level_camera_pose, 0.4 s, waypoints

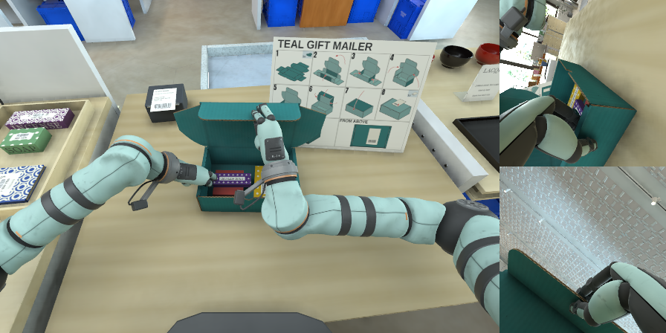R 15 314 366, -22 22 95, 0 -97 23, 0, tips 14 35 103, 18 44 106, 6 45 105. L -119 490 323, 0 91 42, -100 0 0, 4, tips 13 -31 104, 18 -47 105, 5 -47 105. Base. Head 0 45. Camera 548, 0 80 61, 100 0 0
R504578342478522595500403523000t500500500i500500500m500500500 L470622331500591542400500500004t500500500i500500500m500500500 B500500500 E500500

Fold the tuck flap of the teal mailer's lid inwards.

R504586341478529593499404530000i500501499 L470623331500591542400500500000t505471485i498521489m500510495
